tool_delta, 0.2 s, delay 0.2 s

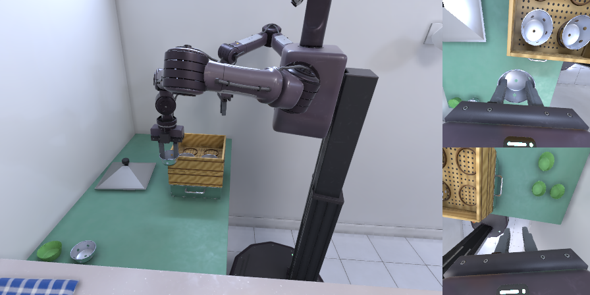R 23 428 1178, -1 100 0, -20 0 98, 25. L -180 472 795, 0 100 0, 100 0 -6, 39. Base. Camera 715, 2 47 88, 100 -3 0

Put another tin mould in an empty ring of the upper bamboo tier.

R500500500 L592517486500500500502 B500500500
